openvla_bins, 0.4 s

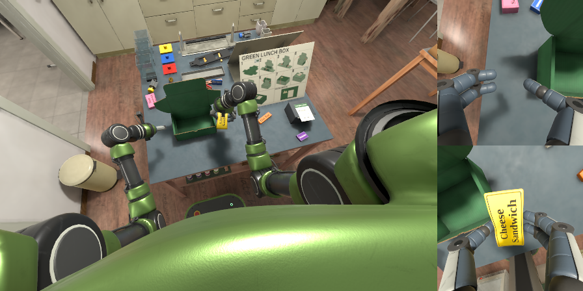R 23 -138 804, 0 28 96, 100 6 -2, 42, tips 0 -31 146, 12 29 146, -12 29 146. L -327 -76 800, -14 -12 98, 97 -22 11, 40, tips 0 29 130, 12 -28 131, -12 -28 131. Base. Camera 821, 0 -41 -91

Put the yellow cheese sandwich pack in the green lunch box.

69 118 140 135 113 94 81 128 128 128 128 128 128 128 128 128 128 128 128 128 128 128 81 128 128 128 128 128 128 128 128 128 128 128 128
